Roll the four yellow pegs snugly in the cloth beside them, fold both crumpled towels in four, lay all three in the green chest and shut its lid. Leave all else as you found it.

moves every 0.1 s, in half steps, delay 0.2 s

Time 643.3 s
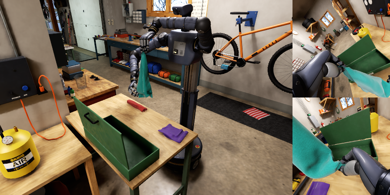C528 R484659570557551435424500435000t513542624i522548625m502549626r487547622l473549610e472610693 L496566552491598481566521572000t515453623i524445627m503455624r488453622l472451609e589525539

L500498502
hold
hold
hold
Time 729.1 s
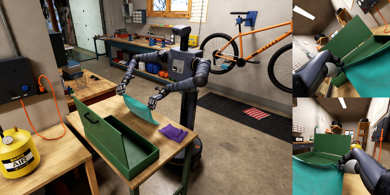C528 R445676604518562424441445441000t515543625i523552626m506549627r487547622l472549610e473627723 L505676539463583459563555555000t514452623i524446627m503454624r488453622l472451609e592612524

R478526482504500498500 L480524480502500496500
R478524480504500496500 L480522480502500496500
R478522480e486500465 L480522480504500498500
R478520480504500498500 L480522480504500498500
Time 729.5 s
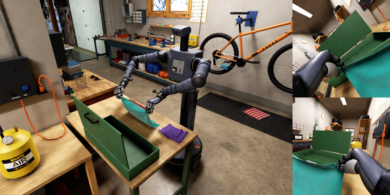C528 R441681600520563425440448440000t515544625i523552626m506549627r487547622l472549610e470629716 L501681535465585460564553556000t514452623i524446627m503454624r488453622l472451609e590613525

R478520480504502498500 L480520480504500498500
R479522478504502496500 L478522480504500496500
R480522480504500496500 L477522478
R476518479504500498500 L477520478502500498500
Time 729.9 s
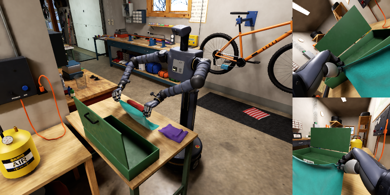C528 R436686595521565427438451438000t516544625i523552626m506549627r487547622l472549610e467630709 L496686530468587463566549557000t514452623i524446627m503454624r488453622l472451609e588615526

R476520479504500498500 L477518478504500498500e489502505
R477520478504500498500 L477518478504500496500e483502508
R477518478504500498500 L477518478504500496500e485504508
R476518479504502496500 L478518480504500496500
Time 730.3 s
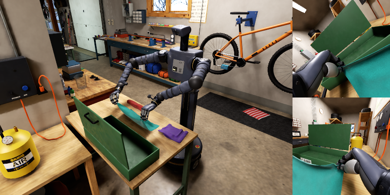C528 R431690591523566429438454437000t516544625i523552626m506549627r487547622l472549610e465630700 L492690526470588465567546558000t514452623i524446627m503454625r488453622l472451609e585616527

R476518479504502496500 L477518478504500498500
R477518478504500498500 L476518479504500498500
R476516479504500498500 L475516477504500496500
R477516478504500496500 L477514478504500496500
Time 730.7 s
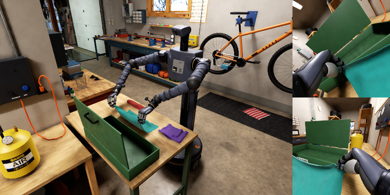C528 R426694586525567430436457436000t516544625i523552626m506549627r487547622l472549610e464631691 L487694521472590467568543560000t514452623i524446627m503454625r488453622l472451609e582619529

R480514482504502496500 L480512482e483502510
R487508487504500498500 L487510487502500498500
R491504493 L491504491
R496500496
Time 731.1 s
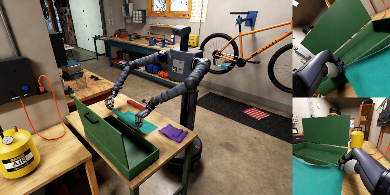C528 R422697582527568432435461435000t516544625i524552626m506549627r487547622l472549610e464632682 L482698517475592469569539561000t514452623i524446627m503454625r488453622l472451609e578620531

hold
R500500500
hold
hold
R502500504 L504500502
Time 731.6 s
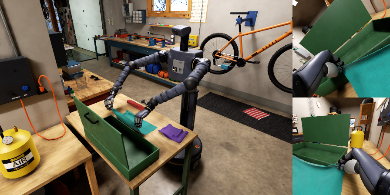C528 R421698582527568432435460435000t516544625i524552626m506549627r487547622l472549610e464632681 L482698517475592469569539561000t514452623i524446627m503454625r488453622l472451609e578620531

R507502507 L509502505
R513504513500502500500 L513502513498500500500
R520504516498502502500 L518502518498500502500
R522504520 L523504522498500502500
R524504521496500502500 L524504521496502502500
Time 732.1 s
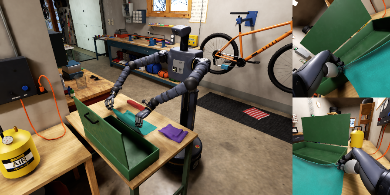C528 R423698584526568432435460435000t516544625i524552626m506549627r487547622l472549610e464633686 L484698519474591469569540560000t514452623i524446627m503454625r488453622l472451609e580620530

R524504521496500502500 L526506521
R524508521498500502500 L526508521498500502500e511502495
R524508521498500504500 L525508523498500504500e506504497
R524510521498502504500 L524508521496500504500
